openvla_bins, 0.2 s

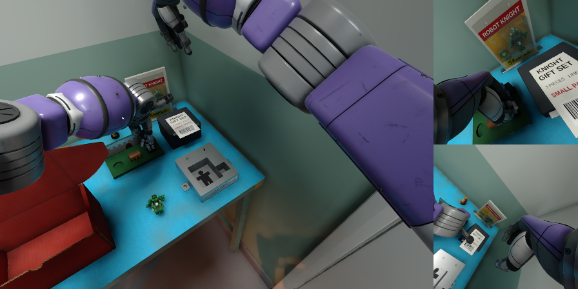R -83 -231 494, 32 63 71, -55 -48 68, 43, tips 15 18 125, 24 76 126, 7 75 126, -10 40 66. L -231 -18 705, 9 76 64, 64 44 -62, 16, tips 16 -28 124, 24 -57 126, 6 -59 125, -10 -43 56. Base. Head -8 47. Camera 556, 0 -68 -73

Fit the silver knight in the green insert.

128 128 128 128 128 128 114 128 128 128 128 128 128 128 128 128 128 128 128 128 128 128 128 128 128 3 127 132 129 128 126 129 128 126 129 128 128 128 128 128 128 128 128
